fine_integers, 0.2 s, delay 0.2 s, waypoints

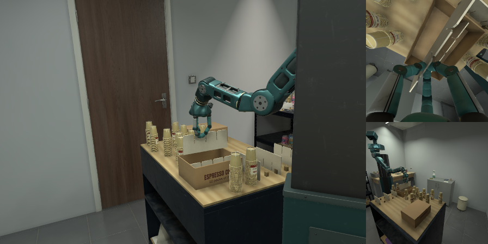R 291 516 215, 4 5 -100, -64 -76 -6, 0, tips 0 -11 152, 6 4 151, -6 4 152. Base. Camera -774 72 534, 87 44 -22, 43 -90 -5
29127,51633,21476,-28951,10548,-296,18,0,-1068,15205,635,367,15110,-620,358,15158,0,0,0

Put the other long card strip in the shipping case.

28953,51993,19876,-29256,10451,-1268,0,0,246,14500,-753,-369,14261,863,-532,14158,-6,0,1
